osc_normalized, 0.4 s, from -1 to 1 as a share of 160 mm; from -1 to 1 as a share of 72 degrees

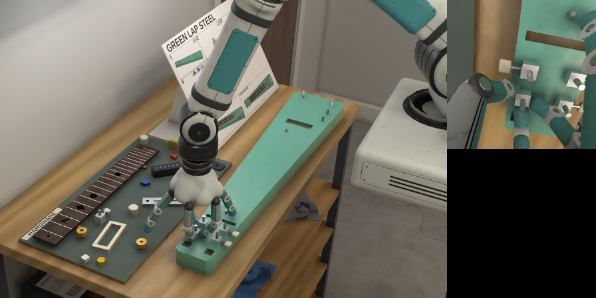R 459 232 55, 0 0 -100, -72 69 0, 19, tips 0 -18 147, 92 -30 144, 10 14 147, -10 14 147, -90 -30 145. Base. Camera -56 1243 976, 35 -77 -54, -90 -44 4

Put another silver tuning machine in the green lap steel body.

[0.005, -0.009, 0.059, 0.000, 0.000, 0.000, 0.68, 0.000, -0.008, -0.003, 0.052, -0.013, -0.032, 0.006, 0.006, 0.000, -0.006, 0.011, -0.001, -0.052, -0.019, -0.032, 0.000, 0.000, 0.000]
